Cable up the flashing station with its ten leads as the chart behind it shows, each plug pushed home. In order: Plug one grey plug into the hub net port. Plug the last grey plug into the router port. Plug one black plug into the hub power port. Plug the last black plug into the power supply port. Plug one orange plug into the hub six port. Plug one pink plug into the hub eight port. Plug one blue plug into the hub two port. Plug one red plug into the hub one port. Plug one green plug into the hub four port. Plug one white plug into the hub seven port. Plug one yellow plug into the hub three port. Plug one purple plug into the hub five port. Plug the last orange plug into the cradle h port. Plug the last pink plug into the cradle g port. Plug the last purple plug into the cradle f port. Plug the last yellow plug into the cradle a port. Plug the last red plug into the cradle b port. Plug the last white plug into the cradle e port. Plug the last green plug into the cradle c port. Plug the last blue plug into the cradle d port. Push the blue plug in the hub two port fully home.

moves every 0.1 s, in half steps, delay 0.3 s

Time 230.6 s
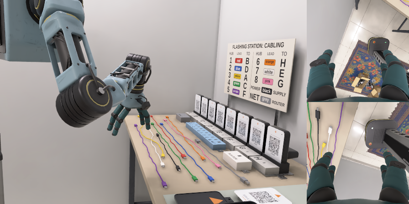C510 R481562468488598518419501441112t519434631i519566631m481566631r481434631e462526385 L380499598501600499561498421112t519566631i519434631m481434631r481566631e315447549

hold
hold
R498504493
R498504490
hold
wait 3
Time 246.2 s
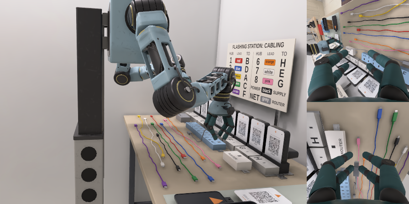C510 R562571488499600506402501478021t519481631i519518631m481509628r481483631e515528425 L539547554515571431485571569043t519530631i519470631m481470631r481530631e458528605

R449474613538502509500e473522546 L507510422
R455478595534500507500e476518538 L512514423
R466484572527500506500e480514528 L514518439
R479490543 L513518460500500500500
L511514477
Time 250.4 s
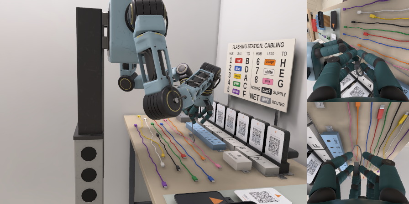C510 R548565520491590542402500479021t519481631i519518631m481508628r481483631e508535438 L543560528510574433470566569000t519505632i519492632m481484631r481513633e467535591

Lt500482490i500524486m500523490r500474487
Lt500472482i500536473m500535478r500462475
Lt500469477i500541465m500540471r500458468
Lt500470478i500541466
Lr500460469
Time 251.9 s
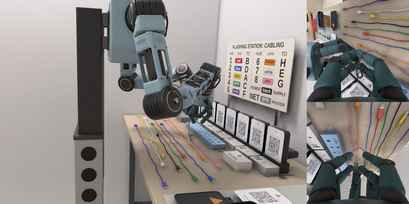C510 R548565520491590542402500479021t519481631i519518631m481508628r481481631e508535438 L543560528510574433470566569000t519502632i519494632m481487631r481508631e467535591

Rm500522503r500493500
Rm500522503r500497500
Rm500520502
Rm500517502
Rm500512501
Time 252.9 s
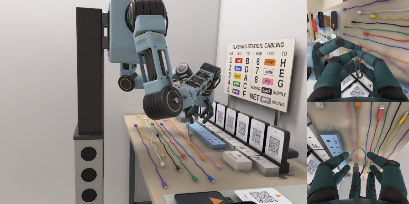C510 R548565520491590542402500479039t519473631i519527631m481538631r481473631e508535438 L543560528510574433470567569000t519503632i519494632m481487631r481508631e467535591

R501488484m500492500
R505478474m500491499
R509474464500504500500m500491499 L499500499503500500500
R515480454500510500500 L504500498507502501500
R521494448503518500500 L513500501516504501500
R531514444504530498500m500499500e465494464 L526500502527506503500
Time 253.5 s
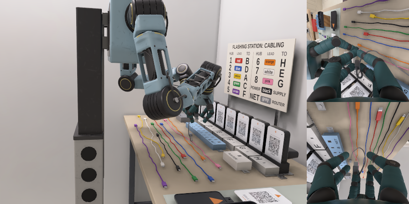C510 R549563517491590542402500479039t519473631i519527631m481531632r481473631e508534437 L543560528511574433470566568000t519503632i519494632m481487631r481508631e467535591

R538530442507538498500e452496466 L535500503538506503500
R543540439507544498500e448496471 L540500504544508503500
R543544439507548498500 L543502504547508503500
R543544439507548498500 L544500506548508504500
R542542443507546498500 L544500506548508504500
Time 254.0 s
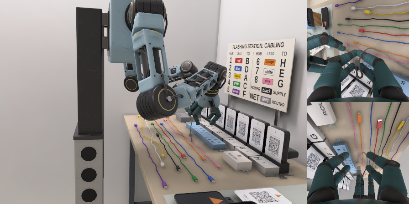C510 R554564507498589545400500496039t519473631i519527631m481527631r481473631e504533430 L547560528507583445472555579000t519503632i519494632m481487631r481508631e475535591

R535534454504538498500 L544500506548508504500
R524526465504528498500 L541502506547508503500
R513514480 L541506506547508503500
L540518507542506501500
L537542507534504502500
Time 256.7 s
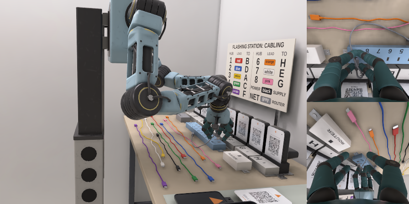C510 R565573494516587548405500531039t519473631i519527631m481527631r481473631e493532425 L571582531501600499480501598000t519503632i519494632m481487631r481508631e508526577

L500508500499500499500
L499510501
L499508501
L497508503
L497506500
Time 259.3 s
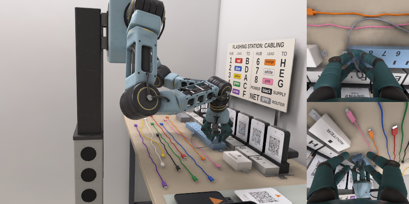C510 R564573494516586548405500531039t519473631i519527631m481527631r481473631e493532425 L572588531503600498479502598000t519503632i519494632m481487630r481508631e508526575

R487472505507524528500 L499502501t500522500i500482499m500488501r500517501
R483466506508528532500 Lt500520500i500479500m500485501r500520501
R482464505508530535500 Lt500518501m500483501r500521501
R480464506510530536500 Lm500491500r500510500
R480464506510530536500 Lm500497500r500503500
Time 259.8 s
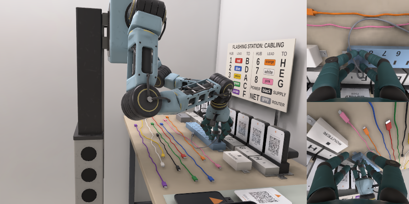C510 R563570494511587549409488540039t519473631i519527631m481527631r481473631e493533427 L572589531502600499479502598011t519515631i519488630m481483630r481515630e508526575

R480464506510530536500 Lm500501500r500499500
R482464505510530536500
R482464505510532536500e500510533 L499494501
R480464506510532536500e500508530 L497486500
R480466506510530536500e502504518 L497468500
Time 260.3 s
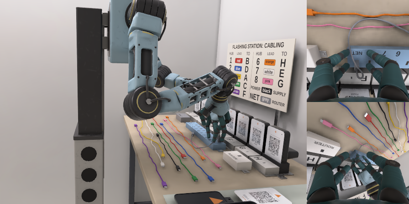C510 R559563495500584554425464556039t519473631i519527631m481527631r481473631e493534432 L572589531502600498479502598038t519527631i519473631m481472631r481528631e508526575

R480466506510530536500e507500501 L494450500
R482466505510530536500e509496487 L490428499
R480466503508530538500e511494480 L486410498500502500500
R480464503511530538500e508492477 L480396498
R480466503510530536500e505492477 L476390499501506501500
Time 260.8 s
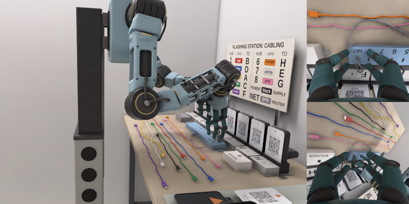C510 R556556497492579560451444567039t519473631i519527631m481527631r481473631e493535436 L572583531502600498479502598038t519527631i519473631m481472631r481528631e508526576

R483472503510526531500e501496484 L475408506502516504500
R486478503506518522500e498498496 L478436512504528507500
R492486503503510514500 L481466520505538510500
L485484525506544508500
L485496527506548508500
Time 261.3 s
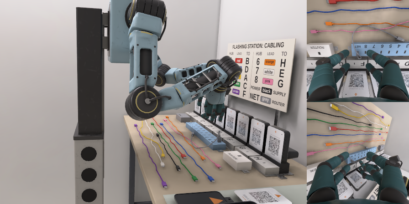C510 R552549497486572567480431570039t519473631i519527631m481527631r481473631e494534432 L568564530502600498484502599038t519527631i519473631m481472631r481528631e509525579

L487500526506550508500
L487500526505550510500e517480529
L487500526505550510500e523468540
L487500529505550510500e527458547
L487500529506550508500e528454549
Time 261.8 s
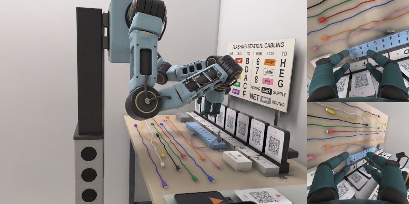C510 R552548498485571569486430570039t519473631i519527631m481527631r481473631e493534432 L565561535497600503515498599038t519527631i519473631m481472631r481528631e511522583

L487500529506550508500e523460540
L487500529506550508500e518468531
L487500526505550510500e517466529
L487500526505550510500e515468528
L485502527505550510500
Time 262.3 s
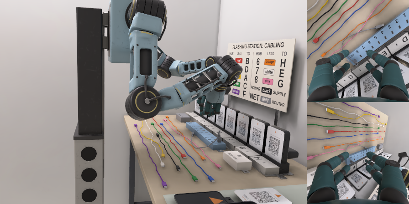C510 R552548498485571569486430570039t519473631i519527631m481527631r481473631e493534432 L563561541493599509549496587038t519527631i519473631m481472631r481528631e516515592

L485506527506550508500
L484520526506550508500
L484536526506550508500
L480552525506550508500
L478564526506550508500
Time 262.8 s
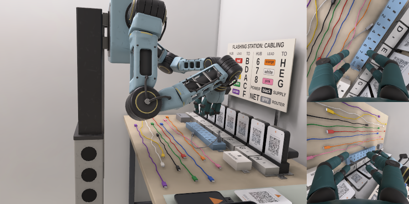C510 R552548498485571569486430570039t519473631i519527631m481527631r481473631e494534432 L561562546491598515576497565038t519527631i519473631m481472631r481528631e518510597

L478572523506548508500
L479574522506546508500
L484570515503536506500
L489562506502526504500
L491550497501516501500
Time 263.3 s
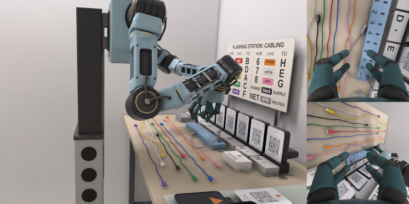C510 R552548498485571569486430570039t519473631i519527631m481527631r481473631e494534432 L557574551492597523594500535038t519527631i519473631m481472631r481528631e516510600

L496538493
R497500500 L497524494
L498514496
hold
hold
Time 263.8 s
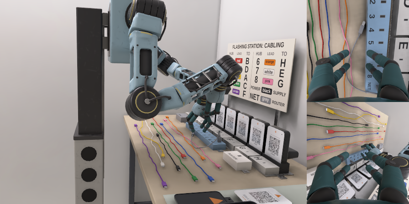C510 R552548498485571569486430570039t519473631i519527631m481527631r481473631e494534432 L556585552493596526598502520038t519527631i519473631m481472631r481528631e515512598

hold
hold
R497498500 L494480503496500499500
R494498500501500499500 L489460509493500499500
L481426515489498498500
R494498500 L474402522484498496500
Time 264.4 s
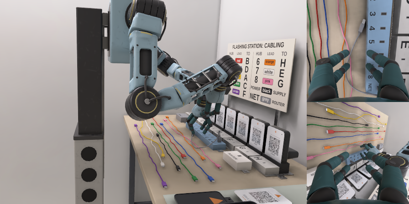C510 R552548498485571569486430570039t519473631i519527631m481527631r481473631e493534432 L556586551493597525598501520038t519527631i519473631m481472631r481528631e515513597

L466390528480498495500
L460396534474500495500
R497498500 L450422541470500494500
L442452547463500493500
L435478552459498491500
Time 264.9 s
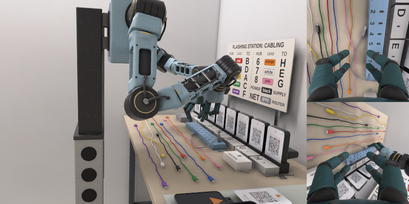C510 R551548498485571569485429569039t519473631i519527631m481527631r481473631e493534432 L552570555496599515598500521038t519527631i519473631m481472631r481528631e512509607

L434490553456498492500
L442496547463498493500
L455498537470498494500
L472500521
hold
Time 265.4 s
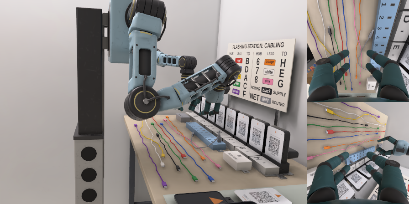C510 R551548498485571569485429569039t519473631i519527631m481527631r481473631e493534432 L540562564502599489598500521038t519527631i519473631m481472631r481528631e493501626

hold
hold
hold
hold
hold
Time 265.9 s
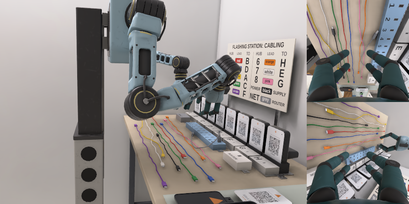C510 R551548498485571569485429569039t519473631i519527631m481527631r481473631e493534432 L536562567504598479598500522038t519527631i519473631m481472631r481528631e482495633

Le487520493
Le478538485
Le471552478
Le469558474
Le469558471
Le472552471
hold
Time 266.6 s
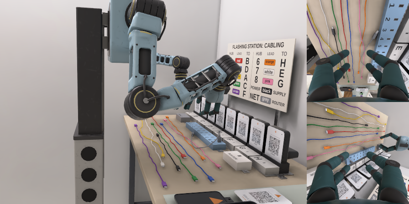C510 R551548498485571569485429569039t519473631i519527631m481527631r481473631e493534432 L536562567504598479598501521038t519527631i519473631m481472631r481528631e479500631

hold
hold
hold
hold
Re505494480
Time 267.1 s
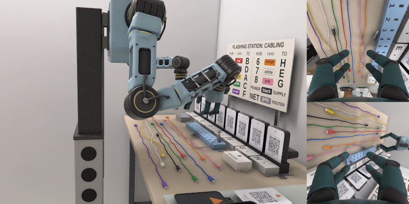C510 R551548498485571569485429569039t519473631i519527631m481527631r481473631e493534432 L536562567504598479598501522038t519527631i519473631m481472631r481528631e474508627

Re515482451
Re526468426
Re534456414
Re538448412
Re534450425
hold
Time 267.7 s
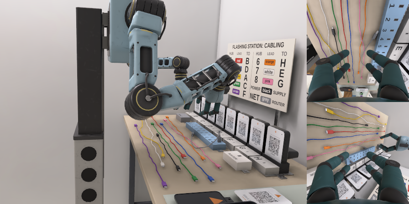C510 R551548498485571569485430569039t519473631i519527631m481527631r481473631e495532426 L536562567504598479598500522038t519527631i519473631m481472631r481528631e474508626

hold
hold
hold
hold
R499500499503496494500 L507498504506504500500
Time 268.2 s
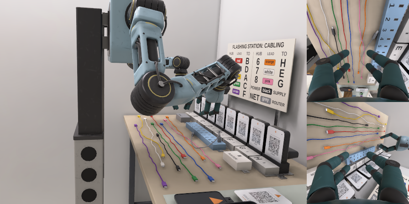C510 R551548498485571569485430569039t519473631i519527631m481527631r481473631e500524413 L536562567504598479598501522038t519527631i519473631m481472631r481528631e474508626

R499500499502490489500 L516498509511510500500
R500502497505480480500 L527498517523518499500
R500502497506472473500 L540498524530524500500
R501504496507466469500 L548498528535526500500
R501502496507464466500 L551502531538528500500
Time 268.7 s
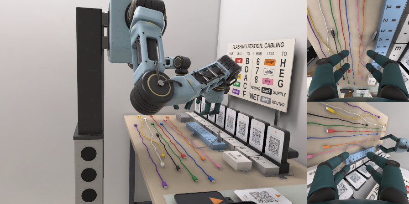C510 R551548498486571569481429568039t519473631i519527631m481527631r481473631e500524413 L538562568504598483598500519038t519527631i519473631m481472631r481528631e476509626

R500504494509464464500 L551520531538528500500
R498502496509464464500 L548544531538528500500
R498504496509464464500 L545574528535526500500
R500502497507464463500 L540596524534524499500
R500504497507464463500 L530598515525518499500
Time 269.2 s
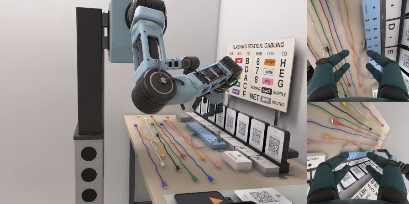C510 R552549497485570569451434557039t519473631i519527631m481527631r481473631e501522411 L547564574502600506600498500038t519527631i519473631m481472631r481528631e487511621

R501504496507464463500 L519586506518514498500
R498504496509462464500 L507564498
R498502496509462464500 L500544494
R498502496509464464500 L498526493
R500502497507464463500 L498514496
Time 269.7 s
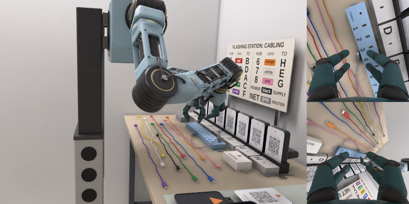C510 R552549496486571569423448537039t519473631i519527631m481527631r481473631e501521410 L555581578503597524599500486038t519527631i519473631m481472631r481528631e495516614

R500504497507464463500
R500504497507464463500
R501502496509464464500 L497500500
R501502496509464464500
R501502496507464466500
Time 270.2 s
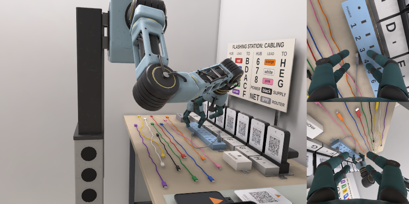C510 R552550495485570569406468512039t519473631i519527631m481527631r481473631e502519408 L555586577504597525599500485038t519527631i519473631m481472631r481528631e495517612

R500504497507464466500
R500502497506470470500
R499502499505478477500
R499500499502488486500
R497500500501494493500
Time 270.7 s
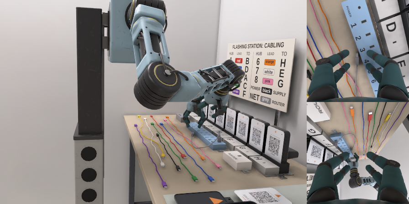C510 R553551495485570570401492487039t519473631i519527631m481527631r481473631e503518407 L555586577504597525599500485038t519527631i519473631m481472631r481528631e495517612

hold
hold
hold
Lt500510500i500508500m500508500r500509500
Lt500527500i500512499m500512499r500517500
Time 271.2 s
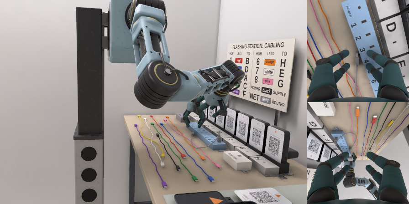C510 R553551495485570570402501479039t519473631i519527631m481527631r481473631e503517406 L555586578504597525599500485038t519527631i519473631m481472631r481528631e495517612

Lt500523501i500516496m500516496r500517500
Lt500524498i500516495m500516495r500516499
Lt500519497i500515494m500515494r500512499
Lt500517497i500515493m500515493r500510500
Lt500514497i500514492m500514492r500507500
Lt500512496i500514491m500514491r500506500
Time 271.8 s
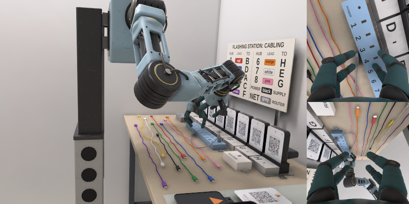C510 R553551495485570570402501479039t519473631i519527631m481527631r481473631e503517407 L555586577504597525599500485050t519556631i519490628m481489627r481546631e495517612

Lt500510496i500513491m500513491r500506500
Li500510491m500511491r500506500
Li500507492m500507492r500506499
Li500504493m500504493r500506499
Li500503494m500503494r500506499
